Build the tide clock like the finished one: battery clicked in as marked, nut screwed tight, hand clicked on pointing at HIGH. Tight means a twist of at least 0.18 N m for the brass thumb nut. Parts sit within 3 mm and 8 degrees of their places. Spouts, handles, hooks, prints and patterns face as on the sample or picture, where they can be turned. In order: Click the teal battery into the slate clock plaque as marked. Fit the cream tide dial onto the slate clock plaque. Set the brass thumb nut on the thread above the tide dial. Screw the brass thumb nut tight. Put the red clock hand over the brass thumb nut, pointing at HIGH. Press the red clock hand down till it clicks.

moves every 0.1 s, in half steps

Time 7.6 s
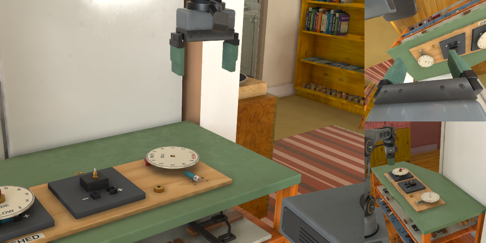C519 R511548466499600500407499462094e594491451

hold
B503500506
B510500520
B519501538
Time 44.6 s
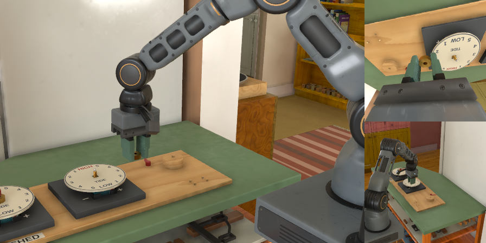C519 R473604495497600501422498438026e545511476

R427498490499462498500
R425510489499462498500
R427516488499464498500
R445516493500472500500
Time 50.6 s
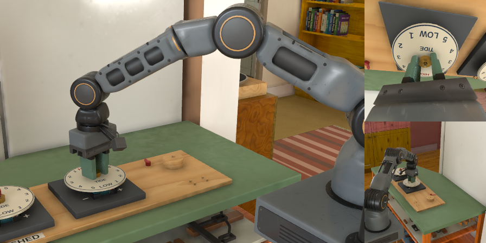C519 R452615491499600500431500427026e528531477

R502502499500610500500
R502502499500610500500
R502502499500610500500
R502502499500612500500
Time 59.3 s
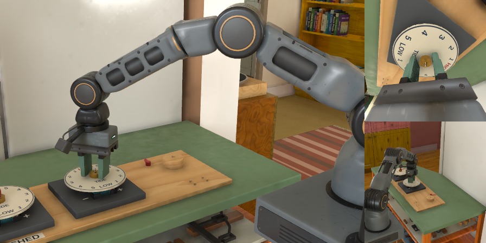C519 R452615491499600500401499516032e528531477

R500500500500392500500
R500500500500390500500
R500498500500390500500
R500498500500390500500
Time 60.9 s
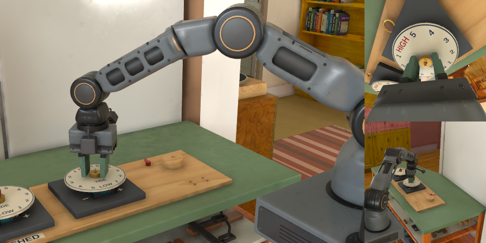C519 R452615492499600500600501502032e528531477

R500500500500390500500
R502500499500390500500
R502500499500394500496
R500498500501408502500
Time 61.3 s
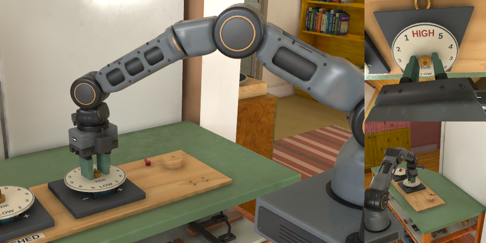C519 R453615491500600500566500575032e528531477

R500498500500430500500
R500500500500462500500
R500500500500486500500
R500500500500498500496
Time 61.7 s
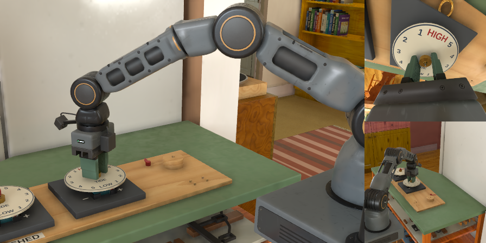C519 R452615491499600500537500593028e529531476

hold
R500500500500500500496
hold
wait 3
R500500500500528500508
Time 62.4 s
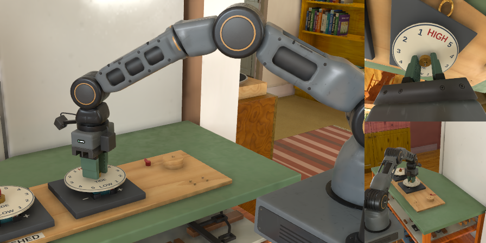C519 R452615491499600501537500593026e529531476

R500500500500560500500
R500500500500584500500
R500500500500600500500
R500500500500608500500
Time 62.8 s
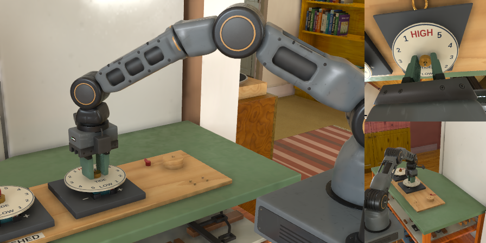C519 R452615491499600500576500564026e528531476

R500500500500610500500
R500500500500610500500
R500500500500610500500
R500500500500612500500
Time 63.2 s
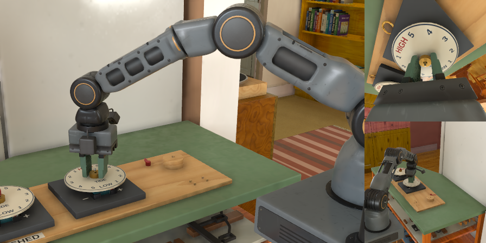C519 R452615491499600500597501477026e528531477

R500500500500612500500
R500500500500610500500
R500500500500610500500
R500500500500608500500
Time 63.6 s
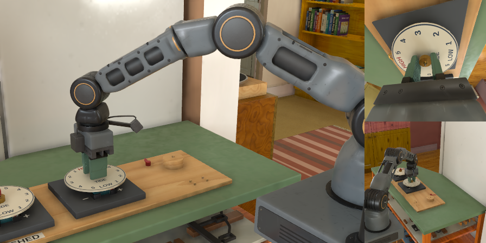C519 R452615491499600500547500412026e528531477

R500500500500610500500
R500500500500610500500
R500500500500610500500
R500500500500610500500
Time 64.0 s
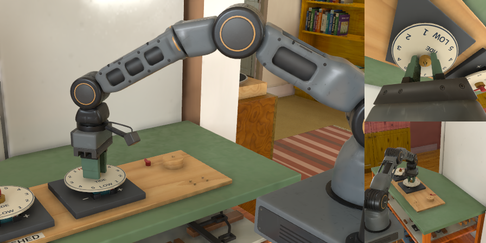C519 R452615491499600500477500403026e528531477

R500500500500610500500
R500500500500608500500
R500500500500610500500
R500500500500610500500
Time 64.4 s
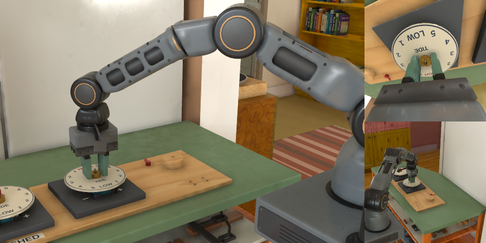C519 R452615492499600500412499452026e528531477

R500500500500608500500
R500500500500610500500
R500500500500610500500
R500500500500610500500
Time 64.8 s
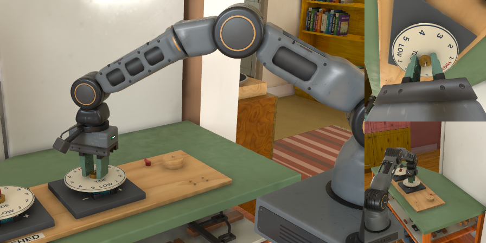C519 R452615492499600500405499533026e529531477

R500500500500606500500
R500500500500590500500
R500500500500570500500
R500500500500540500500
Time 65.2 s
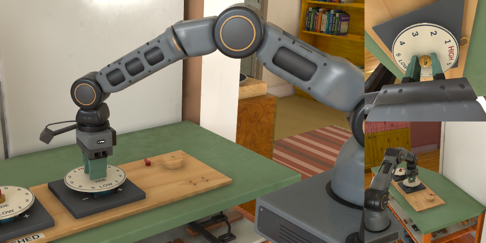C519 R452615491499600501456499590026e528531477

R500500500500514500500
hold
hold
R500502500500506500492
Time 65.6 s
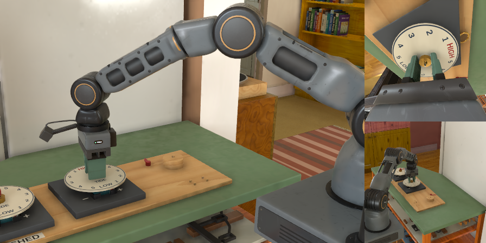C519 R452615491499600501462499592026e528531477

R500502500500512500500
R500504500500522500500
R500506500500534500500
R500506500500546500500
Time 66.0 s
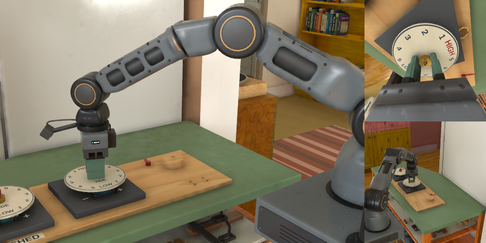C519 R452615491499600501477499597026e528531477

R500508500500552500500
R500508500500536500500
hold
hold
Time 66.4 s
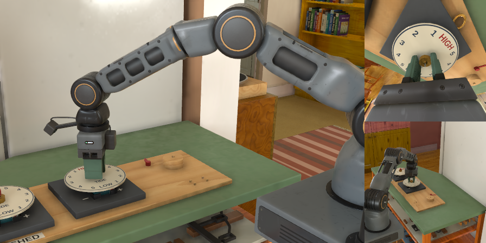C519 R452615491499600501501499600026e528531477

R500504500
R500502500500504500511
hold
hold
R500500500
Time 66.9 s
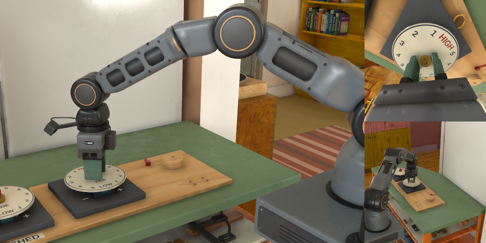C519 R452615491499600501501499600031e528531476

hold
hold
R500500500
hold
hold
R500500500500500500496
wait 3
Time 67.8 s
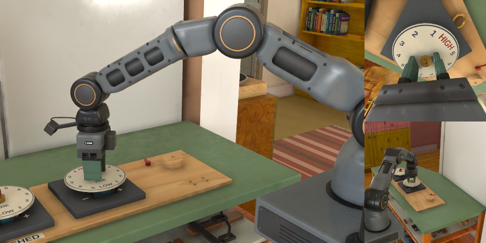C519 R452615491499600501502499600036e528531476

hold
hold
R500500500500488500500
R500500500500468500500
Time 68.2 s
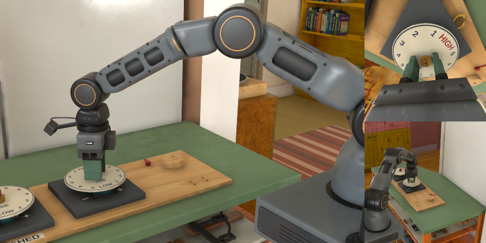C519 R452615491499600501499499600033e528531476

R500500500500446500500
R501498502500426500500
R501498502500418500500
R500500500500414500500
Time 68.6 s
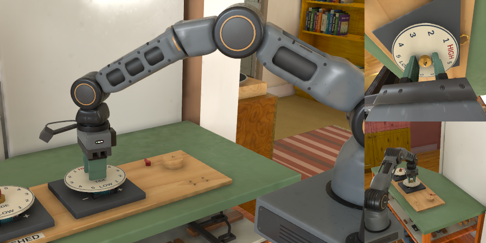C519 R452615492499600501450499587033e529531477

R500500500500422500496
R500500500500436500500
R500498500500458500500
R500500500500480500496
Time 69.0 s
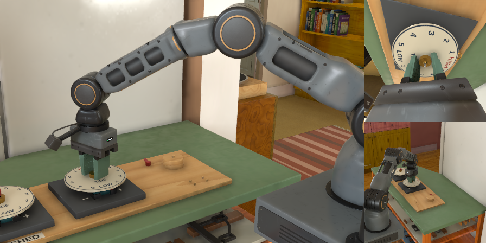C519 R452615491499600501416499554029e529531477

R500500500500496500496
R500500500500500500496
hold
R500500500500500500496
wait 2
R500500500500506500492
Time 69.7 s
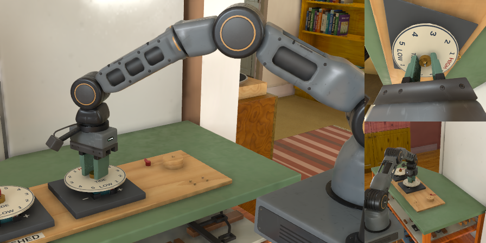C519 R452615491499600501414499552026e529531476

R500502500500514500500
R500504500500526500500
R500506500500538500500
R500508500500552500500
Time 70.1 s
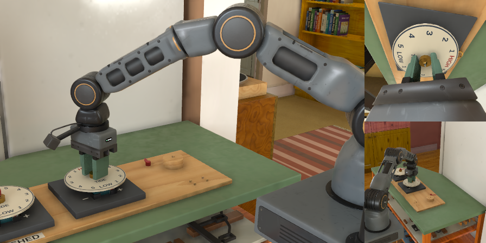C519 R452615491499600501423499564026e528531476

R501506502500556500500
R501506502500538500500
hold
R500506500500508500500
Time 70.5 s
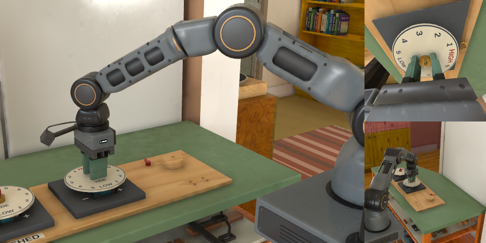C519 R452615491499600501441499581025e528531476

hold
hold
R500504500
R500502500499504498511
hold
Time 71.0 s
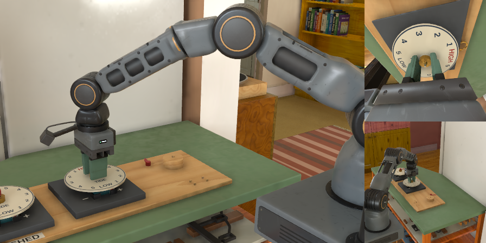C519 R452615491499600501442499581025e528531476

R500500500
hold
hold
hold
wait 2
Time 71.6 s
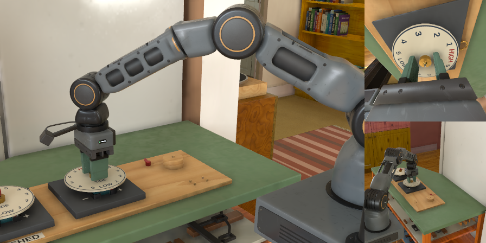C519 R452615491500600500443499582036e528531477

R501488502
R504474505501502502508
R518466524501512502500
R533464548501522502500
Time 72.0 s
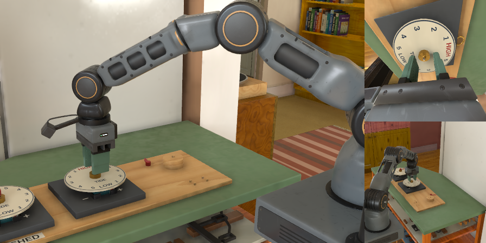C519 R453612492499600501445499583036e531528477

R545472567499530503500
R552480576499536503500
R555492577501538502500
R555502579500538500500
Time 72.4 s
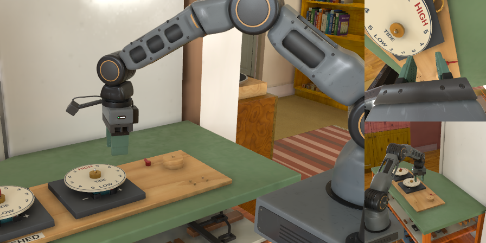C519 R465606509497600501470498595044e538520484

R554518575499538498500
R551530572499536498500
R546542565499534498500
R541546556499532498500
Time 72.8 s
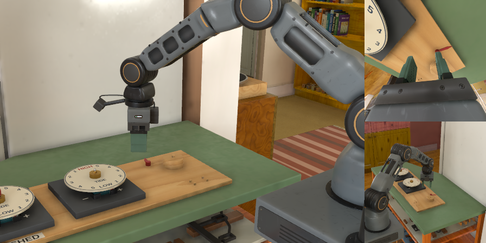C519 R476612525498600500497499600044e541520492

R530538541501522497500
R516524524501512497500
R508512510500506500500
R503506503
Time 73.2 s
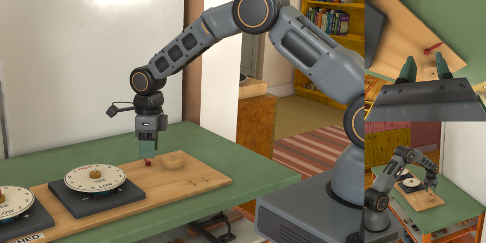C519 R480618531499600501509499600044e542522495

R500502500
hold
hold
hold
hold
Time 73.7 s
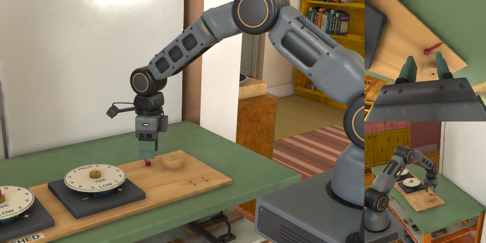C519 R480619532499600501509499600044e541523495

R499506503499500498482
R499514504
R497526505500500500500
R497530503
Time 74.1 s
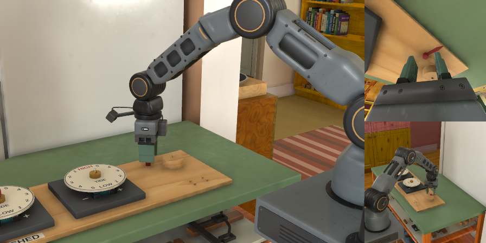C519 R480622532500600500509500600041e540525496

R499526503500500500477
R501518502
R500510500
hold
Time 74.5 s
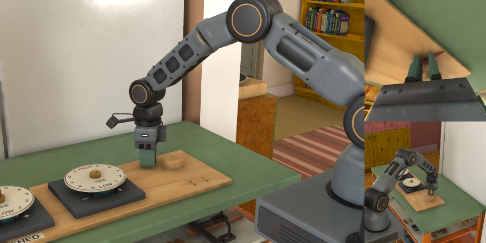C519 R480626533500600500509500600018e539527497

hold
R500498500500500500483
hold
hold
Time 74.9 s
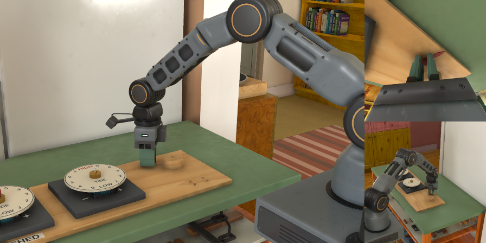C519 R479626532500600500509500600013e539527497

hold
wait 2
R500488500
R499472496
R488452483501496502500
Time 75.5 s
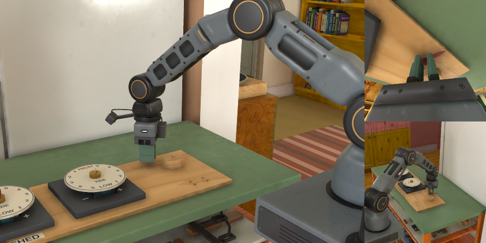C519 R479622532500600500509500600012e540526497

R476436466501490504500
R467424450503488503500
R460424442503486503500
R452440431501482502500
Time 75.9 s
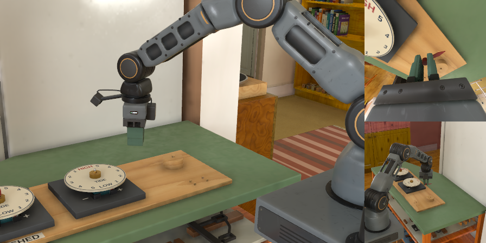C519 R471606520497600502499498600012e542519489

R445462421498480501500
R440484414497480499500
R442502414499480496500
R446514419499482496500
